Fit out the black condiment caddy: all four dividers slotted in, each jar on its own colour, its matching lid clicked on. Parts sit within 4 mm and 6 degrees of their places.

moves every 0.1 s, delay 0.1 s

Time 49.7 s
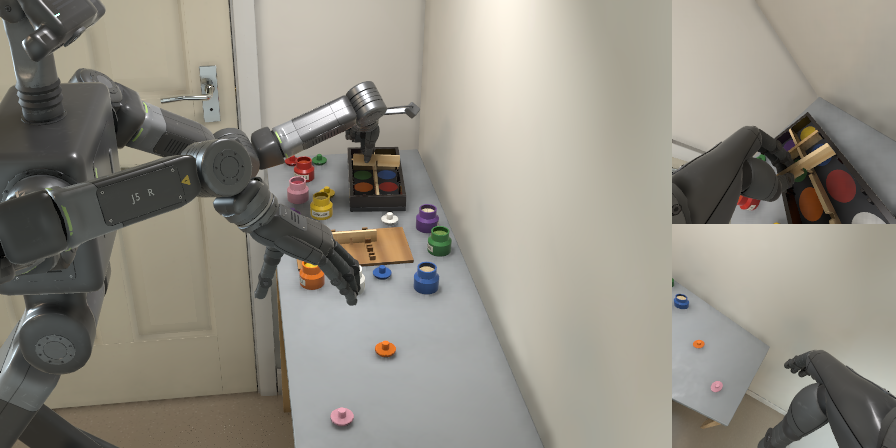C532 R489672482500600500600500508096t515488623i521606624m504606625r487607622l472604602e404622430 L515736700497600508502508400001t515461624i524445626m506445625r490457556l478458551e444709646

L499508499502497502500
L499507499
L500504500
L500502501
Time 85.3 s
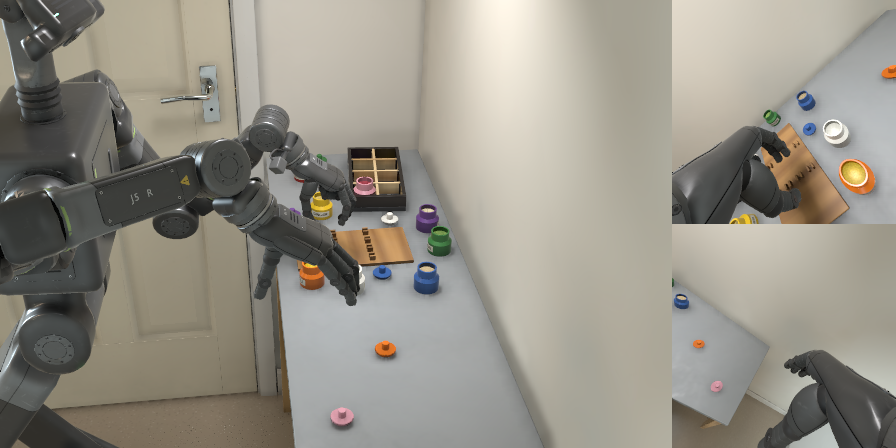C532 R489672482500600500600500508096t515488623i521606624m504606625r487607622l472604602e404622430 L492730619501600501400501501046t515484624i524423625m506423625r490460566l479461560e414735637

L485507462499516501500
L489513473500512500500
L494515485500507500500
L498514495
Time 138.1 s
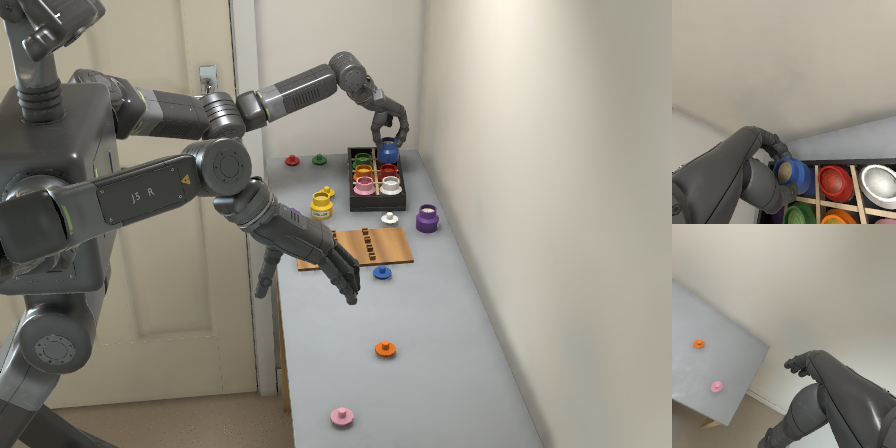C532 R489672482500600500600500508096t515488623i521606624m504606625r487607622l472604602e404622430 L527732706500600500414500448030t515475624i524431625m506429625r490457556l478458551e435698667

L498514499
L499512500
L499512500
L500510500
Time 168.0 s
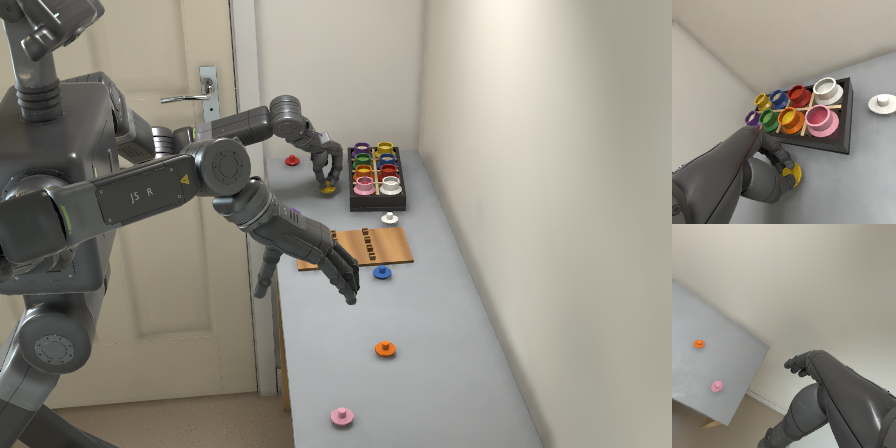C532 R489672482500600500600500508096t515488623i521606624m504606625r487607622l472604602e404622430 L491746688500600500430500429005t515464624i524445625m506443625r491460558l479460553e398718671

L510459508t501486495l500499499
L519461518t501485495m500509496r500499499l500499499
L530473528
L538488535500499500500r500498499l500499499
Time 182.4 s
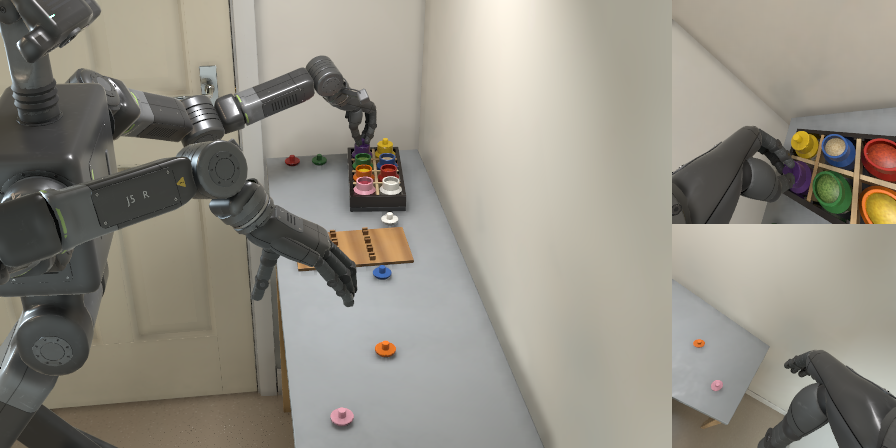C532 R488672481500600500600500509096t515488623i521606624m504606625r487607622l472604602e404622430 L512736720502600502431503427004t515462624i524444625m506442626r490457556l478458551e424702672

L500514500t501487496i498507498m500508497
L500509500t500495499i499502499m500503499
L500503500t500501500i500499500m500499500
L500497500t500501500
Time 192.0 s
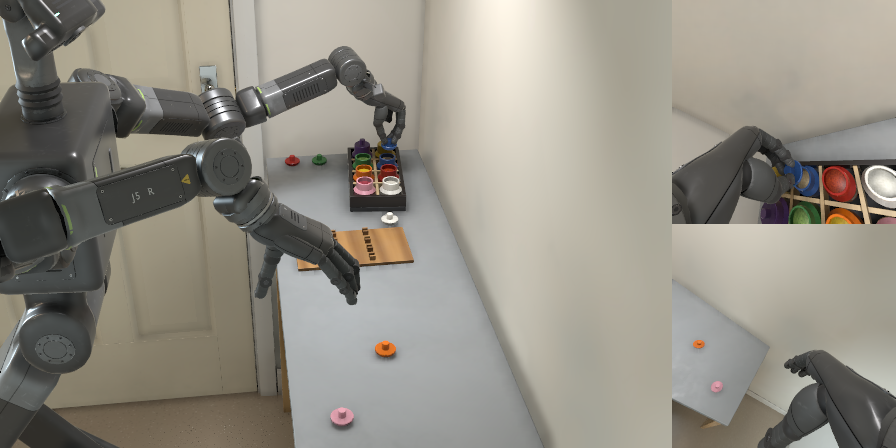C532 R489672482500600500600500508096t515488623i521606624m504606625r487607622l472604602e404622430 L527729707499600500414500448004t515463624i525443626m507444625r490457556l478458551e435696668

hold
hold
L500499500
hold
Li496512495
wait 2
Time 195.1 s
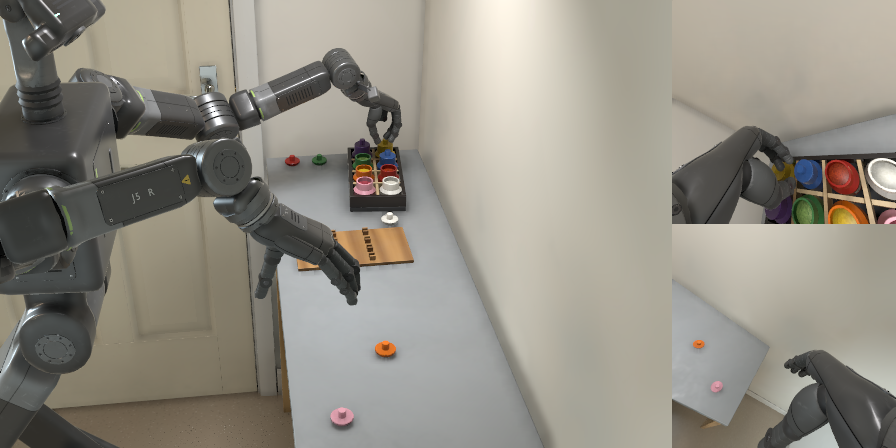C532 R489672482500600500600500508096t515488623i521606624m504606625r487607622l472604602e404622430 L523728709501600504416503446017t514468624i524436626m505437625r490459559l478460554e430699670

L451496526498492500500r500501504l500500502
L451499527498492500500r500500502
L452503526498492500500r500500502l501500502
L455509524498492501500
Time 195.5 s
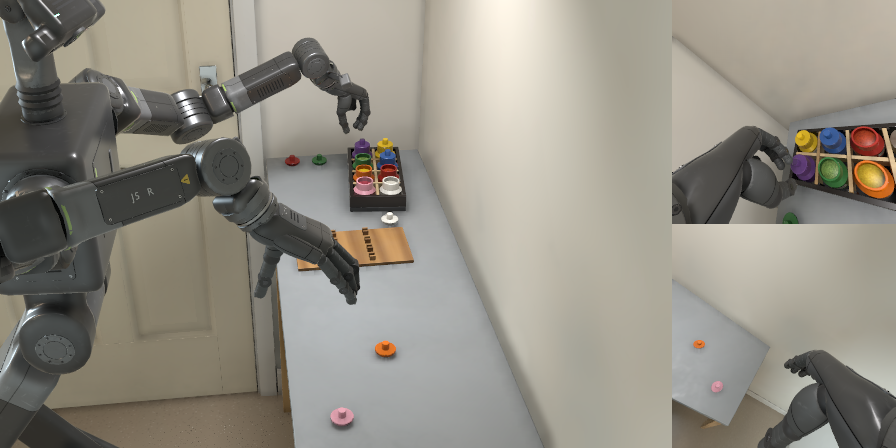C532 R489672483500600500600500509096t515488623i521606624m504606625r487607622l472604602e404622430 L504726719501600502422502437019t514470625i523436626m506436626r490460564l478460557e413701679

L462521521499493501500l501500502
L471532516500495500500
L484535508500497500500
L493529503
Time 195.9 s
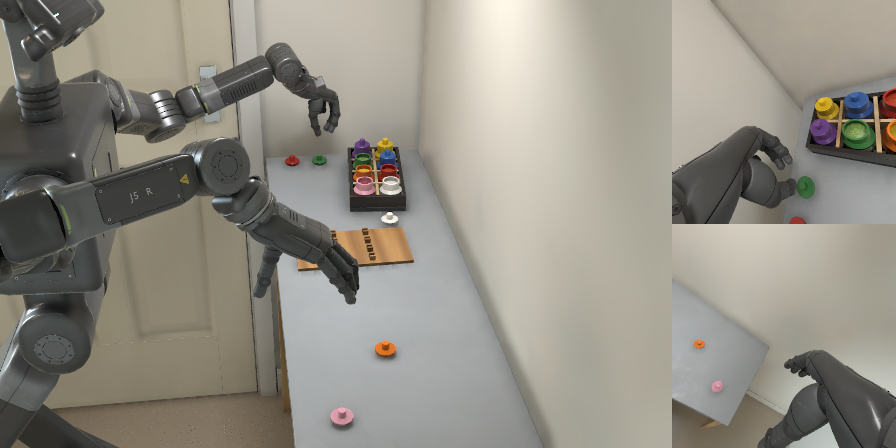C532 R489672483500600500600500508096t515488623i521606624m504606625r487607622l472604602e404622430 L488734727501600500429501430019t514470625i523436626m506436626r490460566l479461559e399703682

L499520500
L500513500
hold
L501501499
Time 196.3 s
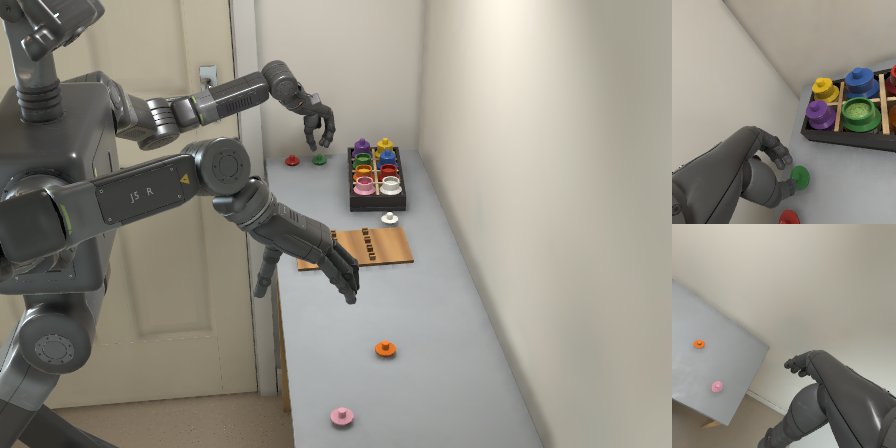C532 R489672483500600500600500508096t515488623i521606624m504606625r487607622l472604602e404622430 L486743728501600500430500429019t514470625i523436626m506436626r490460566l479461559e397706680

L501499499
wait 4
L501500499
hold
hold
hold
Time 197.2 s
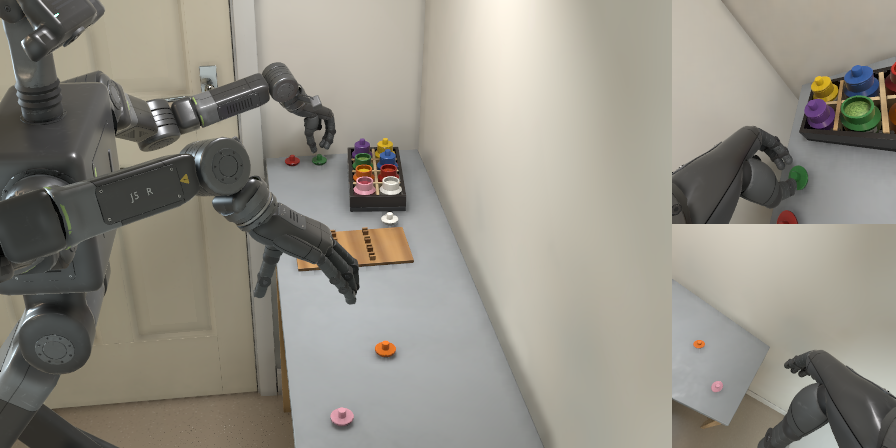C532 R489672483500600500600500508096t515488623i521606624m504606625r487607622l472604602e404622430 L486744728500600500430500429019t514470625i523436626m506436626r490460566l479461559e397707680

hold
L500499500
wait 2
L500506500
L500513500499500501500t501496500i500503500m500504500
L500516499t501494500i500505500m500506500
L501511499t500494500i500506500m500506500
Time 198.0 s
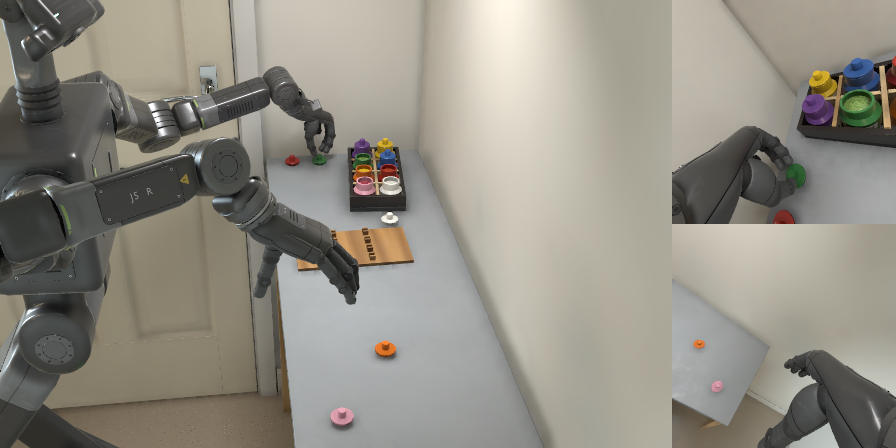C532 R489672483500600500600500508096t515488623i521606624m504606625r487607622l472604602e404622430 L486748729500600499429499429015t515468625i523438626m506438626r490460566l479461559e398707679

L500506499t500494500i500506500m500506500
L500502499t500499500i500506500m500501500
Lt500497499i500502500m500503499
Lt501490496i499503498m499505497r500500499
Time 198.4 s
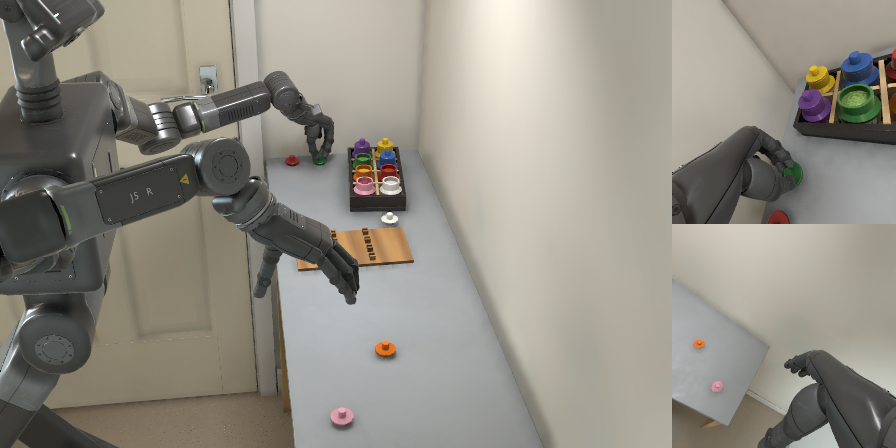C532 R489672482500600500600500508096t515488623i521606624m504606625r487607622l472604602e404622430 L486750728500600499429499429008t515465625i524443626m507442626r490460566l479461559e398708679

Lt502483494i499505497m499508496r500500497l500500497
Lt502483494i499506497
Lt501487496i499505498m500507497r500500497
Lr500500497l501499498
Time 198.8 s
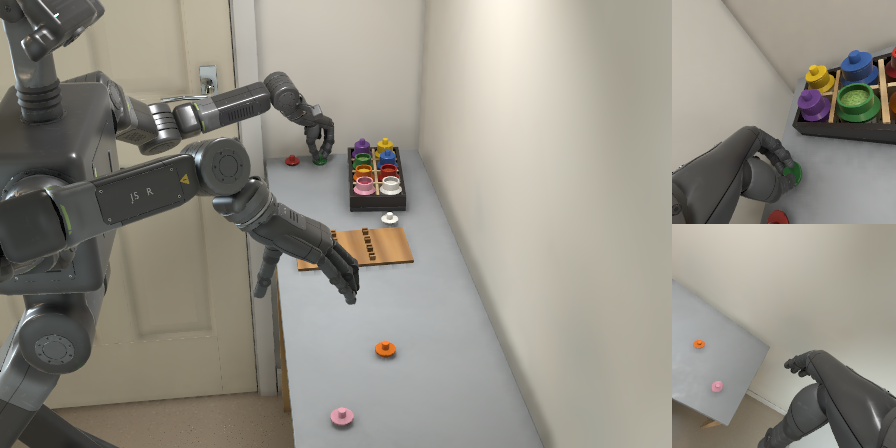C532 R489672483500600500600500508096t515488623i521606624m504606625r487607622l472604602e404622430 L486750728500600499430499429005t516463624i524444625m506443625r490460563l479460556e398708678

L500499500l501499498
L500496500r500500497l501499498
L501493500l500500498
L501487500r500499497l500500498
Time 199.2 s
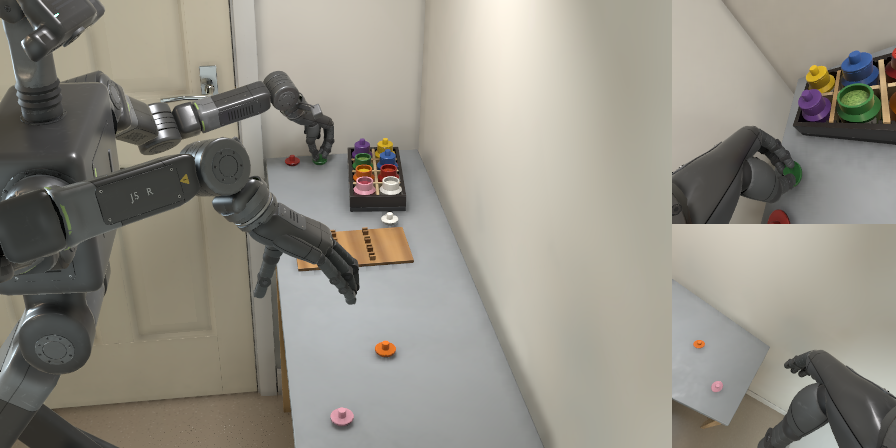C532 R489672483500600500600500508096t515488623i521606624m504606625r487607622l472604602e404622430 L486750728499600499430499429005t516463624i524443625m506443626r490460560l479459554e398708679

L501481500
L500471500t500488496r500499498l500499498
L501462498
L506454494
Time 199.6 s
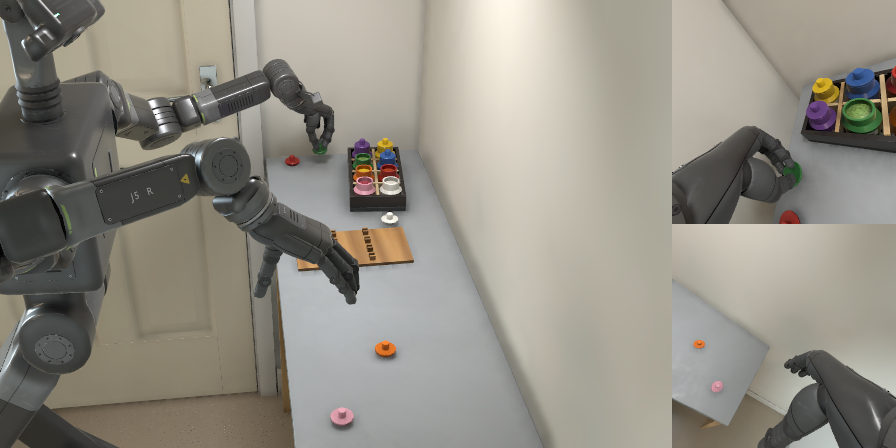C532 R489672483500600500600500508096t515488623i521606624m504606625r487607622l472604602e404622430 L486741729500600499430499429005t516463624i524443625m506443626r490459557l478459552e398706680

L514454488500499500500r500499499
L527466477
L538482468500499500500
L544495462t500487496i499506498r499498499
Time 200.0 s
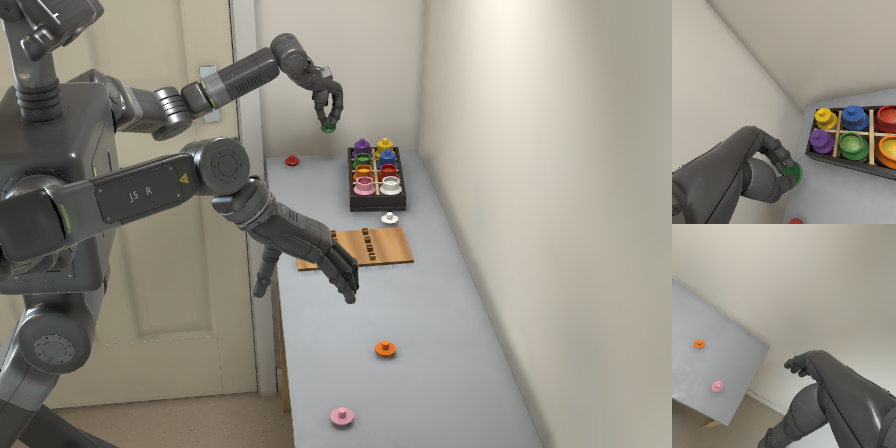C532 R489672483500600500600500508096t515488623i521606624m504606625r487607622l472604602e404622430 L494725722500600499430499428005t516463624i524443625m506443626r490458556l478458551e404701682

L544499463500499500500
L537502468
L528505476
L514508487
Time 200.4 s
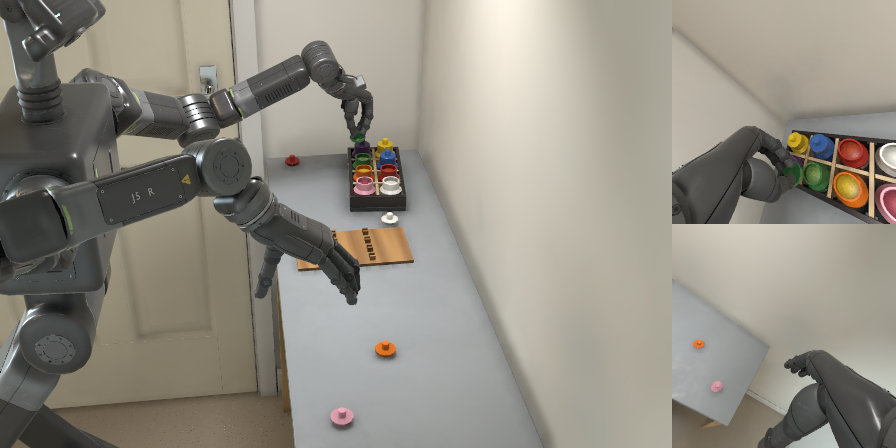C532 R489672482500600500600500508096t515488623i521606624m504606625r487607622l472604602e404622430 L510725708499600499431499428005t515463625i524444625m506443626r490457556l478458551e420702675

L505509495
L500506500
hold
hold
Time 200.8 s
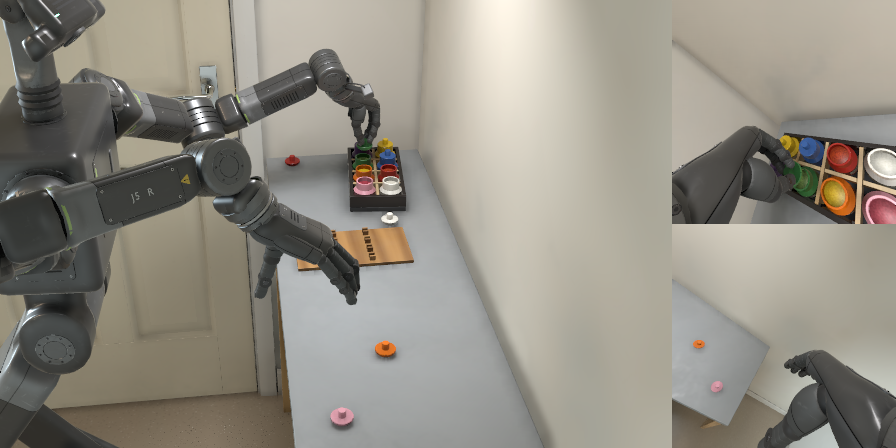C532 R489672482500600500600500508096t515488623i521606624m504606625r487607622l472604602e404622430 L513728706500600499431499428005t515463625i524444625m506443626r490457556l478458551e423703672

hold
hold
hold
L499499500
hold
L499499500
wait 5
L499507499501500501500
L499515498502500502500
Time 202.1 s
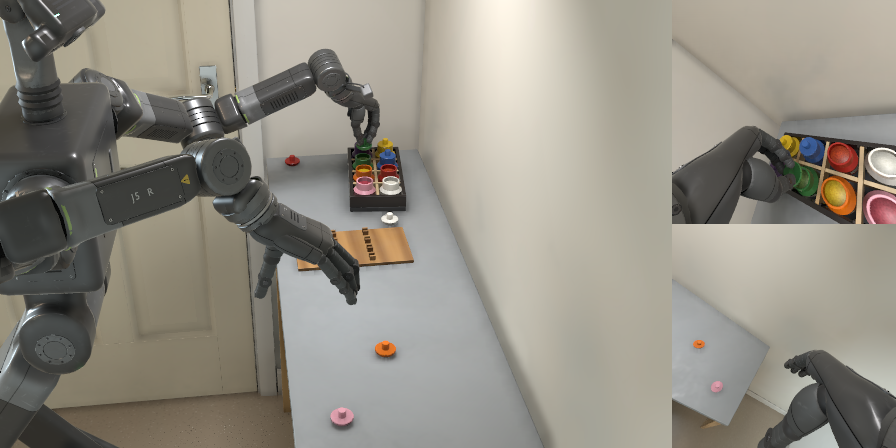C532 R489672482500600500600500508096t515488623i521606624m504606625r487607622l472604602e404622430 L513728707500600499431499428005t515463625i524444625m506443626r490457556l478458551e422703673

L499518498
L500516499501500500500
L500515500501500500500
L500515500
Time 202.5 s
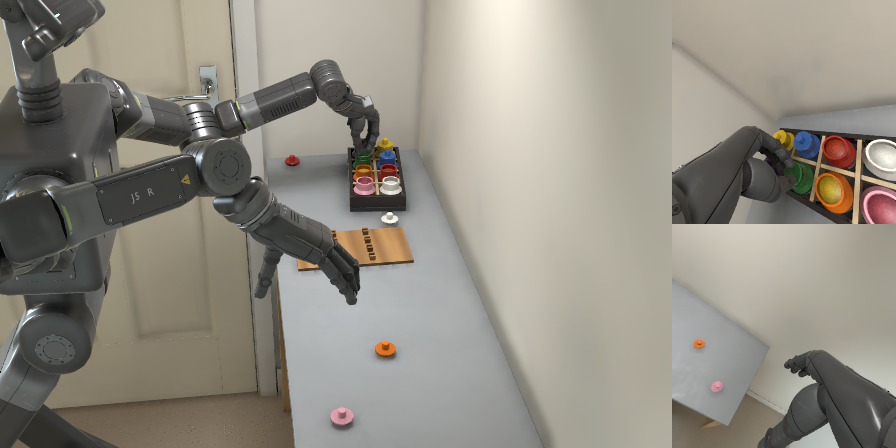C532 R489672482500600500600500508096t515488623i521606624m504606625r487607622l472604602e404622430 L512735706498600501431500428005t515463625i524444625m506443626r490457556l478458551e422706671

L499517500t500486495
L499520500t500484494i498506498m500508497
L500520501t502482493i498507497m500509496
hold
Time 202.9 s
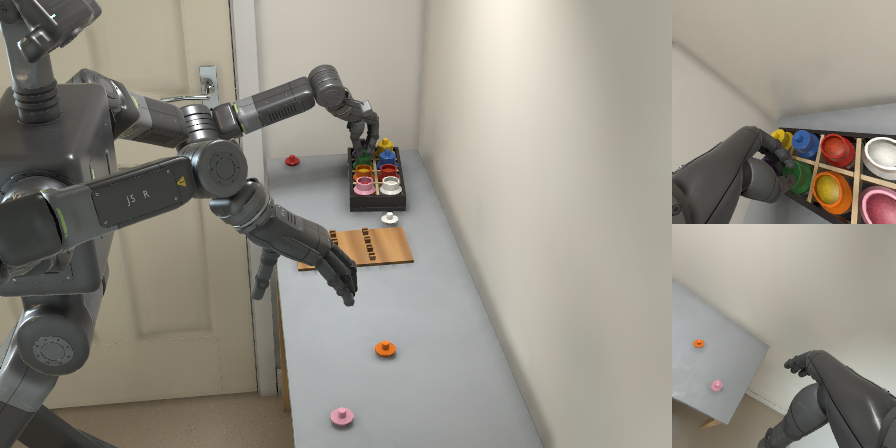C532 R488672481500600500600500508096t515488623i521606624m504606625r487607622l472604602e404622430 L512736706500600503431502428005t515463624i524444625m506442626r490457556l478458551e421706671

hold
hold
L500514500t501491497i499504499m500505498
L500508500t500499500i500500501m500500501
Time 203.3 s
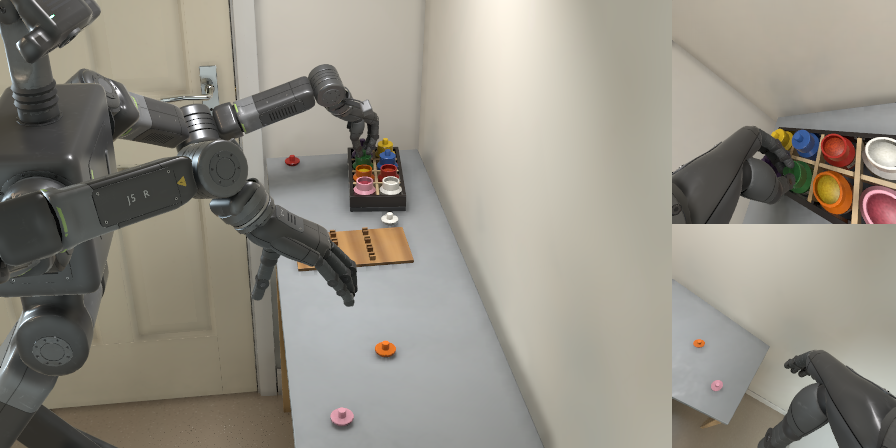C532 R488672482500600500600500509096t515488623i521606624m504606625r487607622l472604602e404621430 L512736706499600502431501427005t515463624i524444625m507443625r490457556l478458551e422706671

L500502500t500501500i500499500m500499500
L500497500t500502500i500498500m500498500
L499493500t500502500i500497500m500497500
L500490500t500502500i500497500m500497500
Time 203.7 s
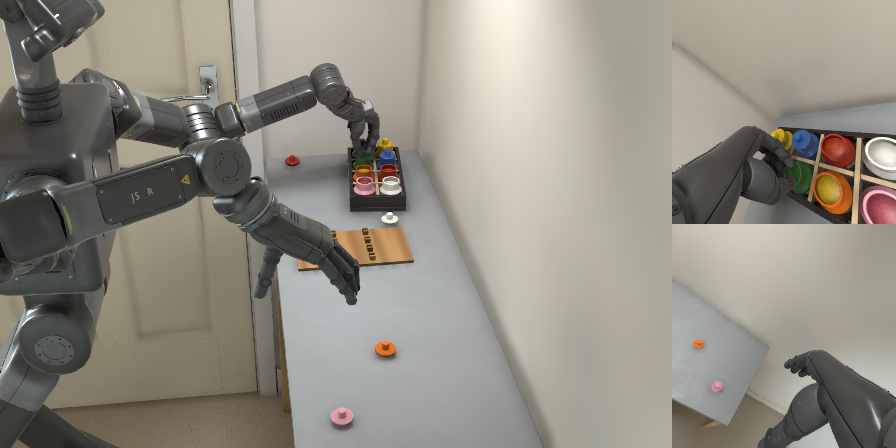C532 R489672482500600500600500508096t515488623i521606624m504606625r487607622l472604602e404622430 L512736706498600502431500428008t515465624i524442625m507441626r490457556l478458551e422706671

L499486499t500503500i500497500m500497500
L498483500t500502500r500502504l500501503
L490482505500498500500t500503500i500497500m500498500
L479483511500496500500r500502507l501502506
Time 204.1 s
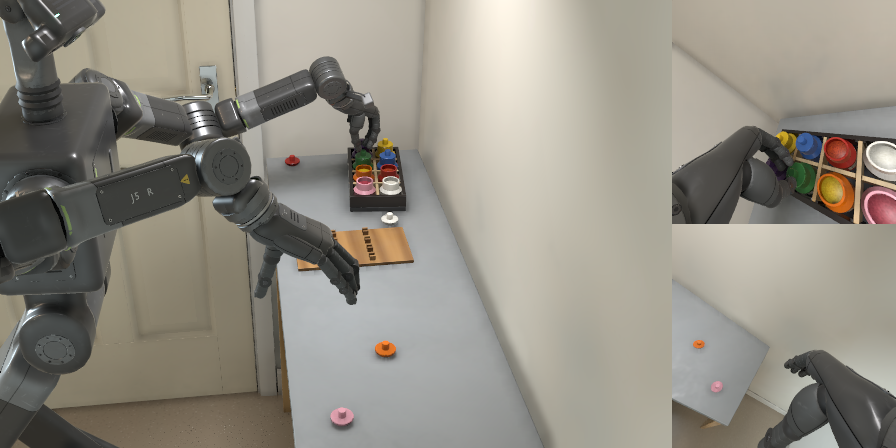C532 R489672482500600500600500508096t515488623i521606624m504606625r487607622l472604602e404622430 L512731706498600502431500428015t515468624i524439625m507438626r490457556l478459552e422704672

L465488518499494499500i500498500r500500504e470497518
L454493523499493499500r500500504l500500503
L449497526499492499500l500500502
L449499525499492500500r500500502
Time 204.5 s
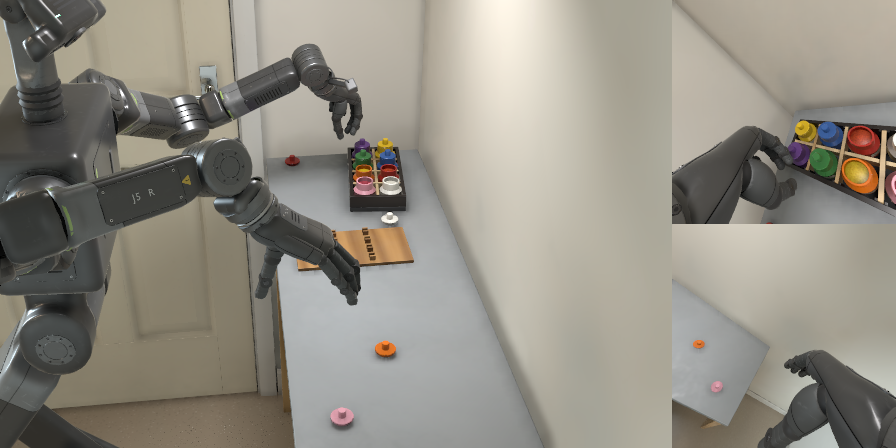C532 R489672482500600500600500509096t515488623i521606624m504606625r487607622l472604602e404622430 L499726713499600501437500422018t515470624i524436625m507436626r490459563l478461557e411703678

L450502525500492500500r500500502
L452507524500492500500l501500501
L459520520500493500500r500501501
L469532515500495500500
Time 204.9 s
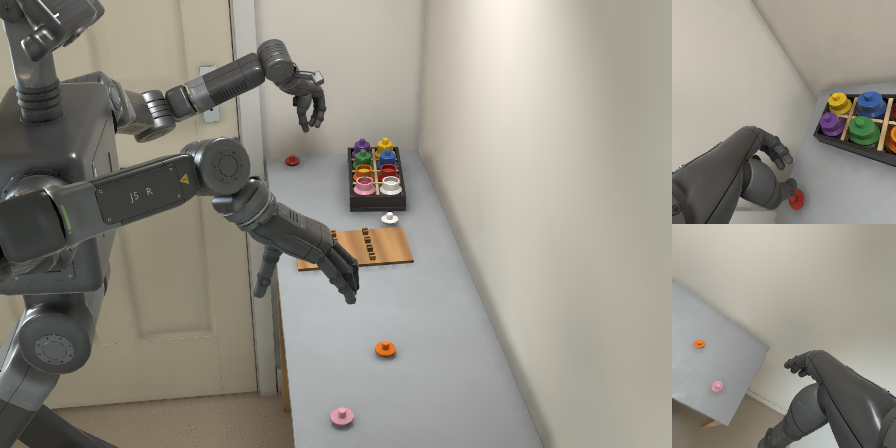C532 R489672483500600500600500508096t515488623i521606624m504606625r487607622l472604602e404622430 L478727723500600501446501416019t515470624i524436625m507436626r490459565l478461559e392703683

L482536509500497500500
L493531504
L499522500
L500514499
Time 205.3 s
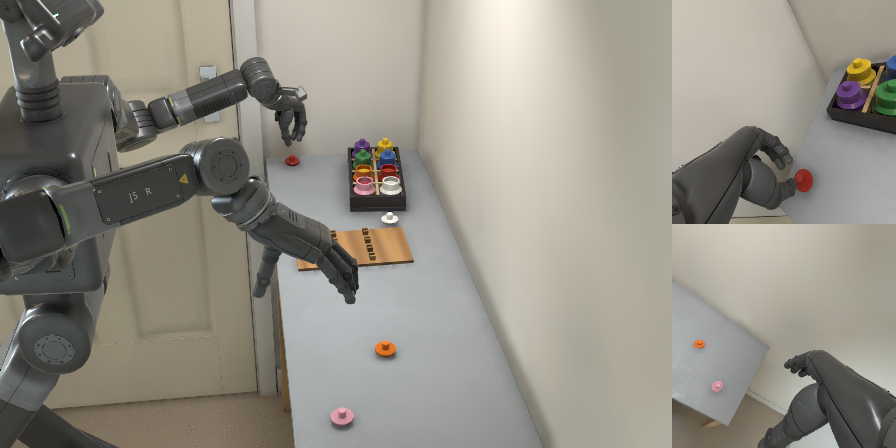C532 R489672483500600500600500508096t515488623i521606624m504606625r487607622l472604602e404622430 L469740728501600500451501413019t515470624i524436625m507436626r490460566l479461559e384708680

hold
L501502499
hold
hold
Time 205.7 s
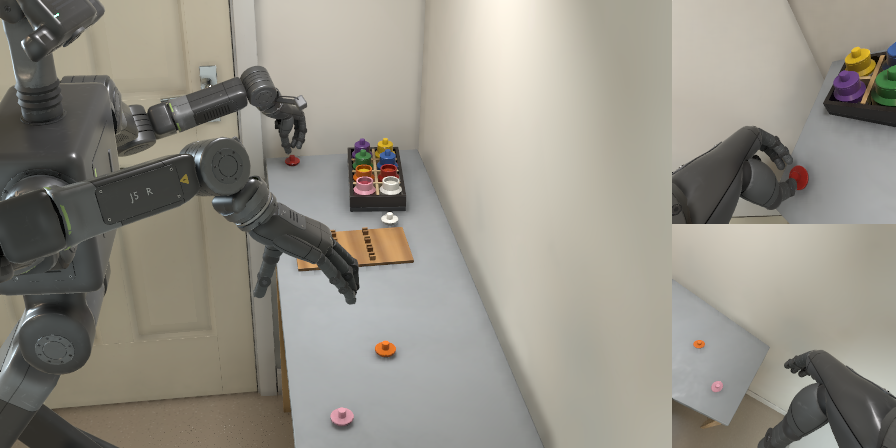C532 R489672483500600500600500508096t515488623i521606624m504606625r487607622l472604602e404622430 L469744727500600501450501413019t515470624i524436625m507436626r490460566l479461559e384710679

hold
hold
hold
L501499499
hold
hold
L501499500
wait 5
L500507500
L499514500499500501500t500498500i500502500m500504499
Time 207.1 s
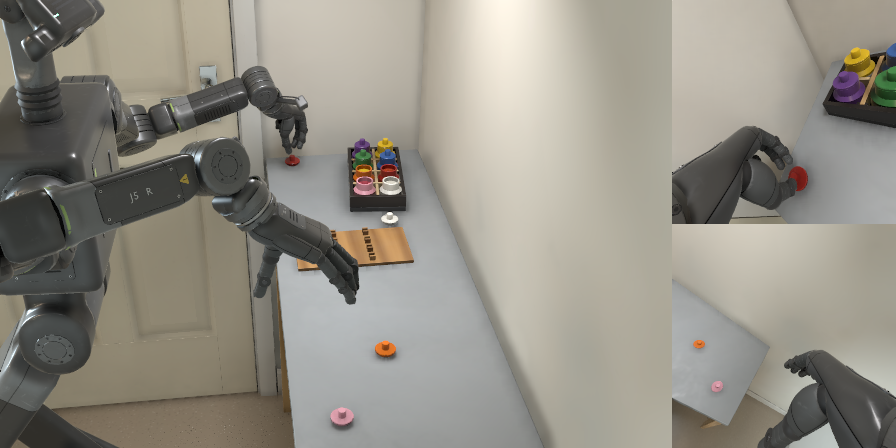C532 R489672483500600500600500508096t515488623i521606624m504606625r487607622l472604602e404622430 L470744727500600501451501413019t515470624i524436625m507436626r490460566l479461559e384710679

L499516499t500496500i500504500m500506499
L500511500t500496500i500504500m500505500
L500507499t500496500i500505500m500504500
Lt500499500i500505500m500505500
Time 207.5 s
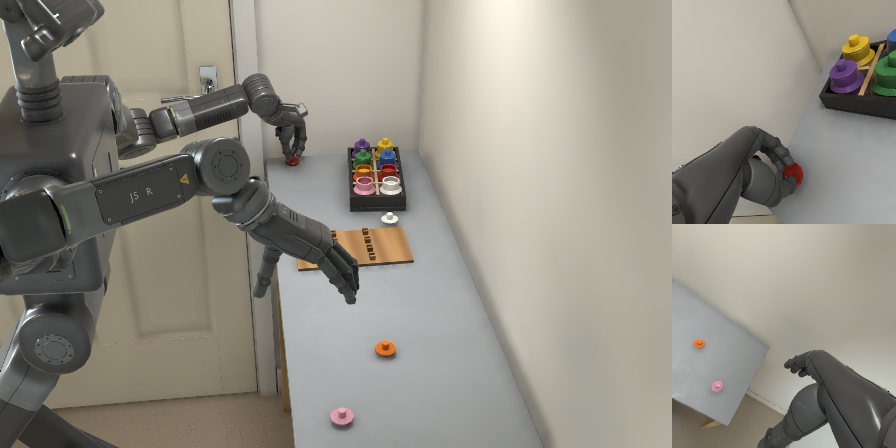C532 R489672483500600500600500508096t515488623i521606624m504606625r487607622l472604602e404622430 L469750728500600500451499413011t515467624i524440625m507441625r490460566l479461559e384711678

Lt500502500i500505500m499500500
L501499500i500505500m500499500
Lt500498500i499501500m500501500
Lt501490498i499502499m500505499r500500499l500500499
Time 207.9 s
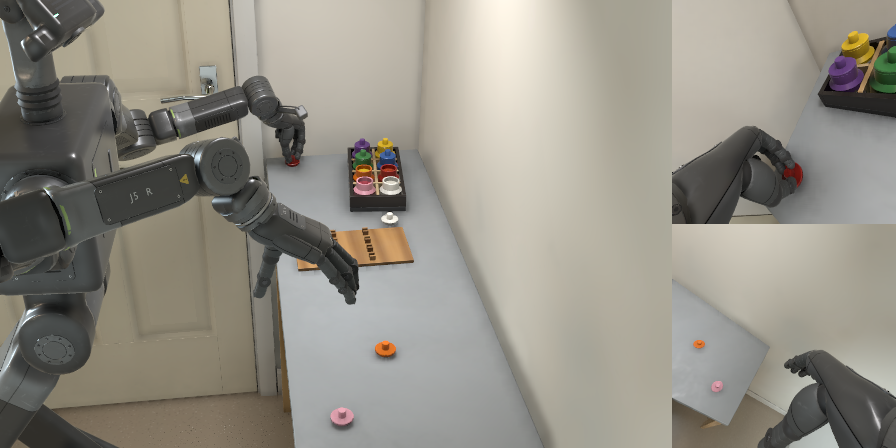C532 R489672482500600500600500508096t515488623i521606624m504606625r487607622l472604602e404622430 L469750727499600500451499413010t515468624i524445626m506443625r490460566l479461559e384712677

Lt501487497i499503499m499506498r500500497l500500497
Lt501490497i499503498
Lt501489496i499505497m500506497r500500497l501499497
L500497499i499506497r500500497
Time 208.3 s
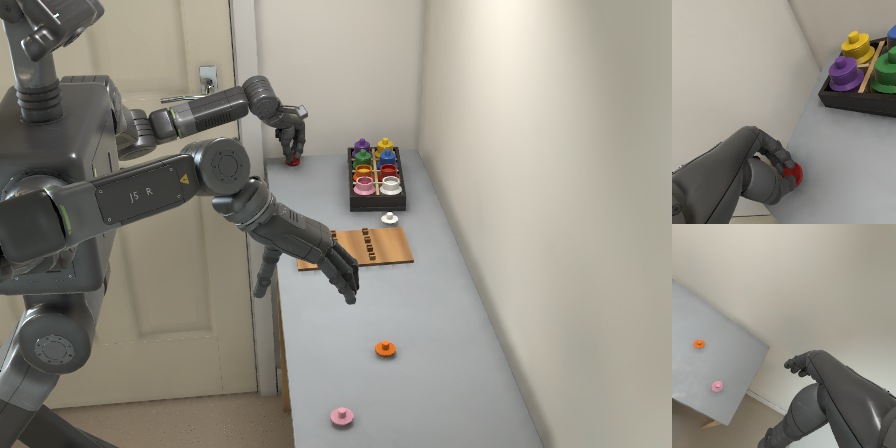C532 R489672483500600500600500508096t515488623i521606624m504606625r487607622l472604602e404622430 L469750727499600500451499413006t516465624i524444626m506444626r490460563l479461557e384711678

L500493499i499506498l501499498
L501487500t500489497r500500497l500500498
L501481500l500500498
L501471500r500499497l500500498
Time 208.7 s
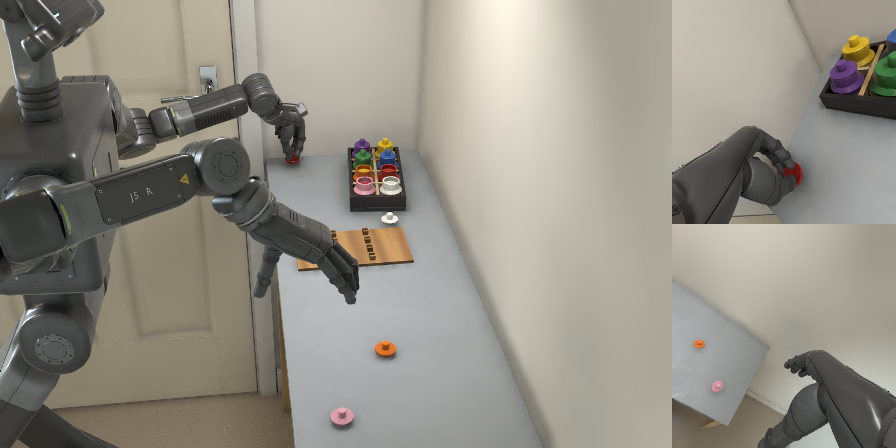C532 R489672483500600500600500508096t515488623i521606624m504606625r487607622l472604602e404622430 L469748727499600500451499413006t516465624i524445625m507444625r490460560l479460554e384711678

L501462499
L505455496r500499498l500499498
L512452492
L526464484
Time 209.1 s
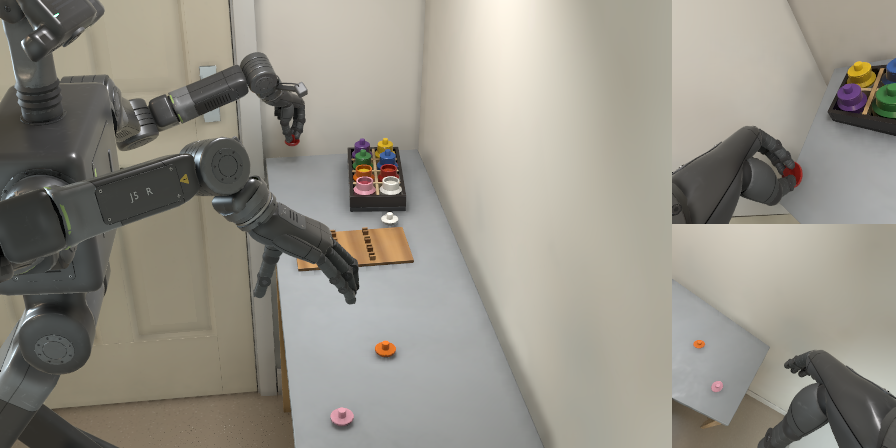C532 R489672483500600500600500508096t515488623i521606624m504606625r487607622l472604602e404622430 L470734727500600500450500413006t516465624i524445625m507444625r490459557l478459552e386706681

L541479475i499505498r500499499
L549492470500499500500
L550497469t500487496m499507497r500498499
L550499468i498506498
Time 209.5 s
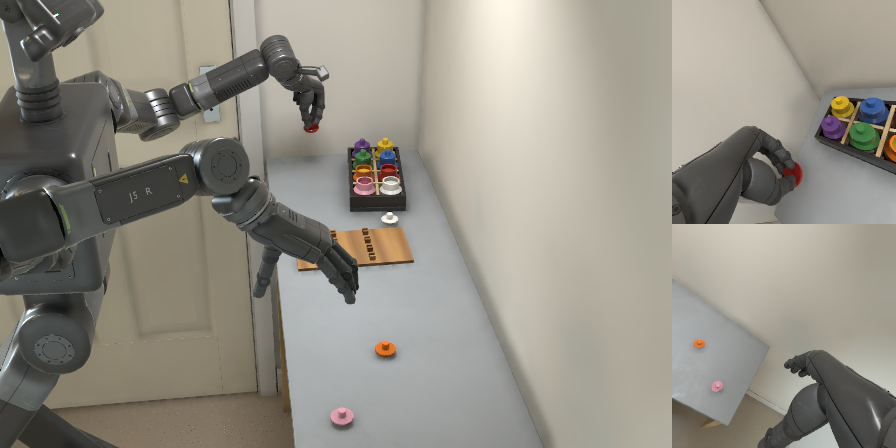C532 R489672483500600500600500508096t515488623i521606624m504606625r487607622l472604602e404622430 L484724719499600500451499413005t516465624i524445625m507444625r490458556l478459551e400702682

L550499468t500486495m499508496
L549499469
L549499469r499500500
L549500469
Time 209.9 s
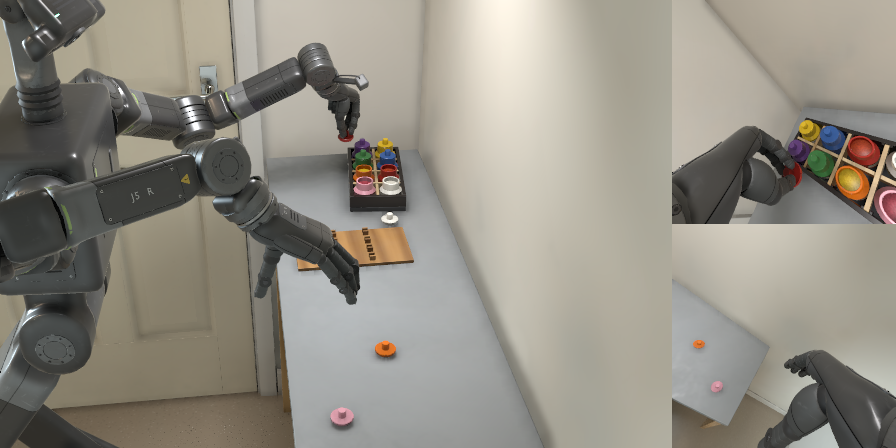C532 R489672483500600500600500508096t515488623i521606624m504606625r487607622l472604602e404622430 L505724706499600500451499413005t516465624i524445625m506444625r490457556l478459551e420703674

L547501470
L538504476t500485495i498508497
L527507483
L513510491500499499500
